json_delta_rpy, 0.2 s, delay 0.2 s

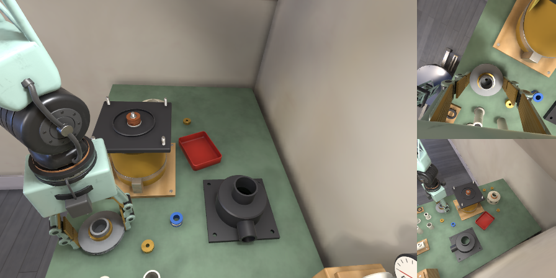R 511 -411 31, 0 0 -100, 34 -94 0, 98. Camera 250 -584 581, 70 -14 -70, -10 -99 9

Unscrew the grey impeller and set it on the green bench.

{"arm": {"position": {"x": 0.1, "y": 0.0, "z": 0.0}, "grip": 0.50}}
